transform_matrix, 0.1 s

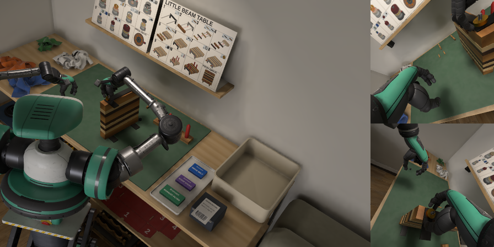R 528 -55 1083, 0 -1 -100, 72 69 -1, 37, tips 15 19 125, 24 71 125, 6 71 125, -10 40 66, -21 39 59. L 541 151 1030, 1 0 -100, -95 32 0, 39, tips 15 -20 124, 24 -74 126, 6 -74 125, -10 -40 66, -22 -39 59. Base. Camera -799 -521 2232, 74 5 -67, 19 -97 14
right matrix: -0.693 0.721 -0.002 0.528 0.721 0.693 -0.010 -0.055 -0.006 -0.009 -1.000 1.083; gripper: 0.037; thumb: 0.015 0.019 0.125; index: 0.024 0.071 0.125; middle: 0.006 0.071 0.125; ring: -0.010 0.040 0.066; little: -0.021 0.039 0.059
left matrix: -0.316 -0.949 0.005 0.541 -0.949 0.316 0.003 0.151 -0.004 -0.004 -1.000 1.030; gripper: 0.039; thumb: 0.015 -0.020 0.124; index: 0.024 -0.074 0.126; middle: 0.006 -0.074 0.125; ring: -0.010 -0.040 0.066; little: -0.022 -0.039 0.059
base: 0.000 0.000 0.000

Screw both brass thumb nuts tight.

right matrix: -0.693 0.721 0.001 0.529 0.721 0.693 -0.008 -0.055 -0.007 -0.005 -1.000 1.106; gripper: 0.032; thumb: 0.015 0.022 0.124; index: 0.023 0.071 0.125; middle: 0.006 0.072 0.125
left ring: -0.010 -0.041 0.066; little: -0.021 -0.040 0.059
